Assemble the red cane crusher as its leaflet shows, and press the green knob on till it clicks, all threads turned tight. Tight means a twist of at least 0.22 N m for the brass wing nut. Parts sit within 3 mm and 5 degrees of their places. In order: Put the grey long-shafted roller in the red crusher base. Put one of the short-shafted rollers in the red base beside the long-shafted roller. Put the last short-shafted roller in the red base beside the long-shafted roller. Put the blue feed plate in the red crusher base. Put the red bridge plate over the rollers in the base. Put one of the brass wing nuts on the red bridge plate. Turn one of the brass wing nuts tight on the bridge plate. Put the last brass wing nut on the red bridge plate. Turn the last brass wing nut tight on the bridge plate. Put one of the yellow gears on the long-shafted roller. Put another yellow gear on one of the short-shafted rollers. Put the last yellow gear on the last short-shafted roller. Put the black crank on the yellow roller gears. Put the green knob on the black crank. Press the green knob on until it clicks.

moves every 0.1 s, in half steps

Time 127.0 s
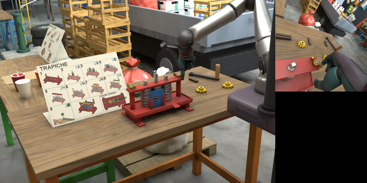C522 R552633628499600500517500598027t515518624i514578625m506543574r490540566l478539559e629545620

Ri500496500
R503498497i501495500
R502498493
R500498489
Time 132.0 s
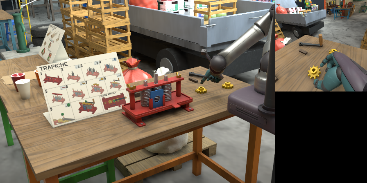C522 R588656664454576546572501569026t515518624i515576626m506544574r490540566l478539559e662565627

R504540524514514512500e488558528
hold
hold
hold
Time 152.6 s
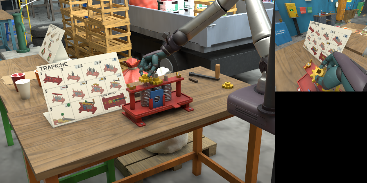C522 R507625612469579447414500551011t516529624i516567625m507545563r490543556l478542551e614532603

R503512500
R503512500
R504512499
R504510499
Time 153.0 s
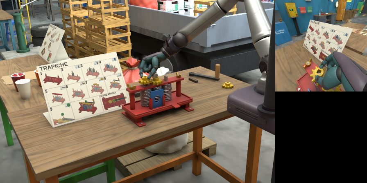C522 R507627612469579447414500551011t516529624i516567625m507545563r490543556l478542551e613533605

R504510499500502500500
R503510500
R503512500
R503512500
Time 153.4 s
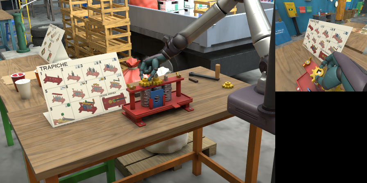C522 R507630612468579448415500552011t516529624i516567625m507545563r490543556l478542551e613534607

R503510500
R503510500
hold
hold
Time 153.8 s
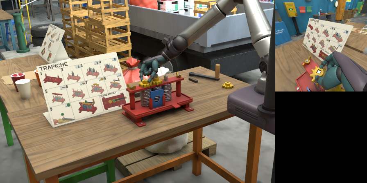C522 R507631612468579448415500552011t516529624i516567625m507545563r490543556l478542551e613536608

hold
R503498500
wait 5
R503498497t502522493i503478493
Rt500502500i500498500
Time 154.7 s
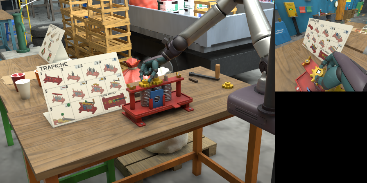C522 R507631612468579448415500552012t516528624i516567625m507545563r490543556l478542551e613536608

Rt500498500i500502500
Rt500497500i500503500
Rt500491500i500507500m500499502r500499502l500499501
Rt500491500i500508500m500499506r500499504l500499503
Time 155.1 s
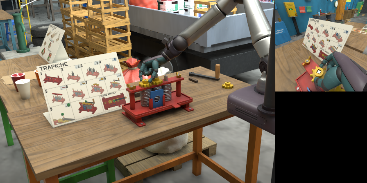C522 R507631612468579448415500552019t516524624i516571625m507545563r490542556l478542551e613535608

Rt499495500i499504500r500498507l500499504
R503498500i499499500m500500506l501498506
Rm500500506r500500502
Ri500499500r500500502l501500502
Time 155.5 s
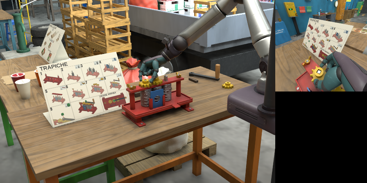C522 R507631612468579448415500552025t515519624i515574625m507544572r490541562l478539558e613535608

Rr500500502l501500502
hold
Rr500500502
Rm500500501
R503494500t500499500i500501500
R504474499500502500500
R507448502500504500500
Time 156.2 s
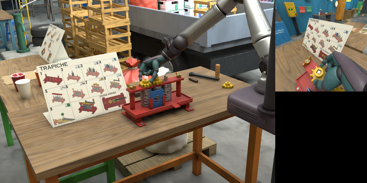C522 R507631612468579448415500552025t515519624i515575625m507544574r490541566l479539559e614535607

R528430512500512500500
R555428525500520500500
R588446542500528500500
R612466556500532500500
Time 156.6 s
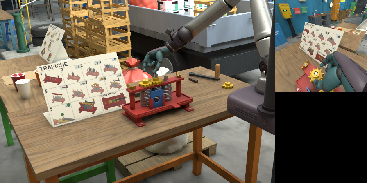C522 R511621615465579450419500558026t515518624i515575625m507544574r490541566l479539559e620527598

R625486563500534500500
R630500566500536500500
R630510566500536500500
R632518567500536500500e570490477
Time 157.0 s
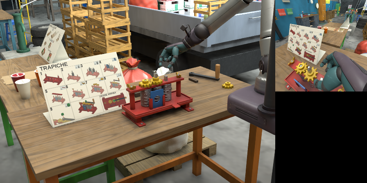C522 R533619627454579459434500575026t515518624i515575625m507544574r490541566l479539559e633522592

R630522566500536500500e565494481
R630526566500534500500e561498485
R629528564500536500500
R628532566500536500500
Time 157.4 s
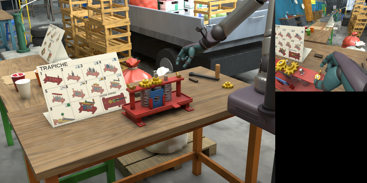C522 R554622638447579469450500586026t515518624i515575625m507544574r490541566l479539559e644522589

R626534564500536500500
R626536564500536500500
R625538566500536500500
R623540564500536500500
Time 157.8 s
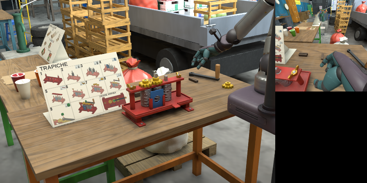C522 R574628649441579481469500595026t515518624i515575625m507544574r490541566l479539559e654524590

R623542564500536500500
R621542564500536500500
R622544566500536500500
R619546566501536499500
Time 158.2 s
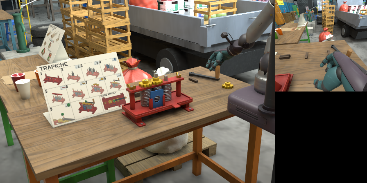C522 R593635661438578492488500599026t515518624i515575625m507544574r490541566l479539559e660527592

R621550564501536499500e521526527
R619550566501536499500e521528533
R616554566500538500500e521534539
R613556566500538500500e515536544
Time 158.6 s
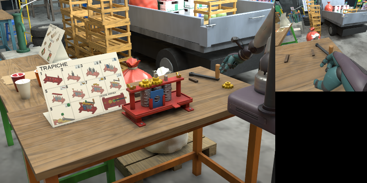C522 R613644672438579505508500600026t515518624i515575625m507544574r490541566l479539559e664532597

R608562565500536500500e509540550
R601566564501536499500e505544554
R580564554501530499500e495544555
R553560540501526499500e486540552
